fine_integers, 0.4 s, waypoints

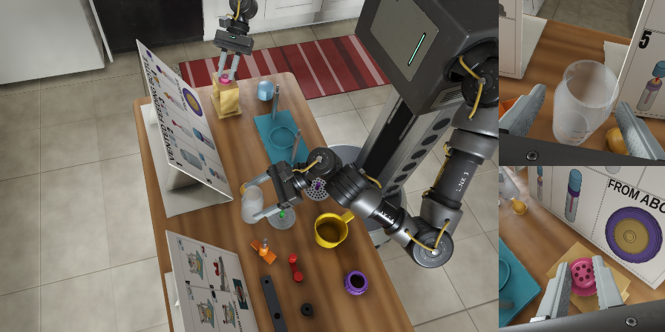R 545 -184 142, 47 60 -65, 79 -61 0, 25. L 595 220 89, 83 -7 -56, -8 -100 0, 80. Camera 791 629 983, -21 -49 -85, -94 33 4
54492,-18426,14153,-22955,-11232,-10640,2523,59498,22025,8882,27361,-1129,14607,7986

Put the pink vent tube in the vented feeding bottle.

54492,-18424,17653,-22793,-11383,-10712,0,57281,21743,11382,27333,-1277,14540,7986
